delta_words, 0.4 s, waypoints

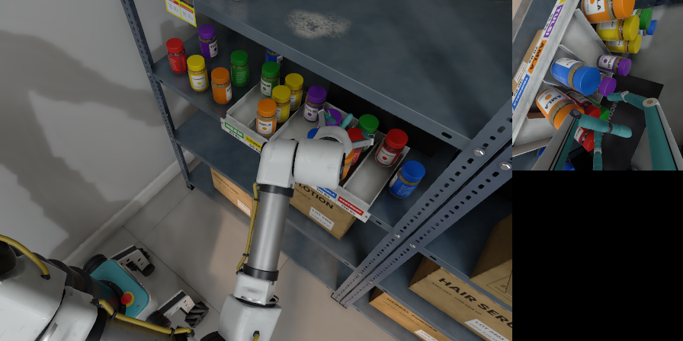R 201 666 517, 32 63 71, 48 -76 45, 82, tips 0 54 154, 25 14 199, -52 30 200. Base. Camera 1573, 0 85 52, 100 0 0

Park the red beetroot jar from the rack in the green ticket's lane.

R left 146 up 3 away 85 tipaway 1 ccw 5 open 1t500500500i500500500m500500500 B500500500
